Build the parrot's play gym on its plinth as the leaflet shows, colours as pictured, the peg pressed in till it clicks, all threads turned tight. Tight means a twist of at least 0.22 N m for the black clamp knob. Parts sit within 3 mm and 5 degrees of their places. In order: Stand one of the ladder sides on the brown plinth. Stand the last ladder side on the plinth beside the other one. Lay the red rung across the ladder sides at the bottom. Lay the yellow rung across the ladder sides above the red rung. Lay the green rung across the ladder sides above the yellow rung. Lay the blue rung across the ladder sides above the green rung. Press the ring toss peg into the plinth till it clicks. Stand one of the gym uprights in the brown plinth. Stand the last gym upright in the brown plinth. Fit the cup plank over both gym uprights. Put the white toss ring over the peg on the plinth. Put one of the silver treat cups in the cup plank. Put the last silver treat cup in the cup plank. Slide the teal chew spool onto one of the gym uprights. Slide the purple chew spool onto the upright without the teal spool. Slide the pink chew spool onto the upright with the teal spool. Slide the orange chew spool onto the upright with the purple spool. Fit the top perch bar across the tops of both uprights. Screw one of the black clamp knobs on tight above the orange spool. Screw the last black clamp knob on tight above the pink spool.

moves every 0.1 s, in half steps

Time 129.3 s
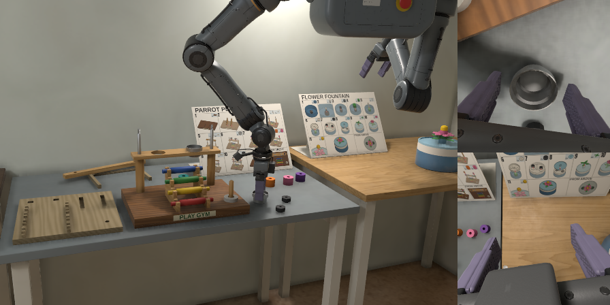C516 R644552710474587543586500552094e649557614 L534652630500600500515500599082e479529615

hold
hold
L500500500500500500460
L500500500500500500460
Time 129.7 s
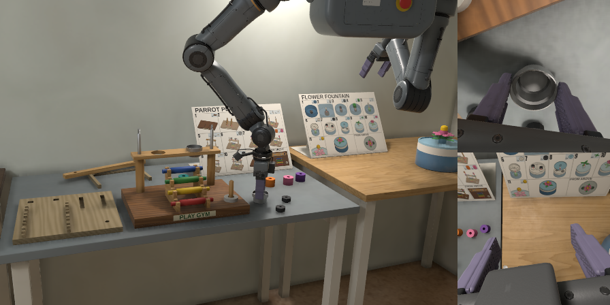C516 R644552709474587543586500552094e649557614 L534652630500600500515500599057e479529615

L500500500500500500490
L500500500500500500490
L500500500500500500490
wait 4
L500482500
L497458499
L484432501
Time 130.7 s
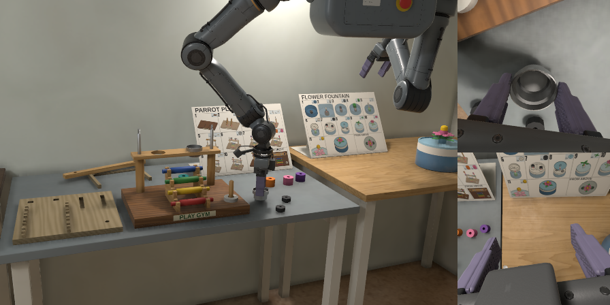C516 R644552710474587543586500552094e649557614 L534648630500600500515500599057e477527614

L475414502
L469404501e453438483
L468402499e455434482
L469400501e459436477
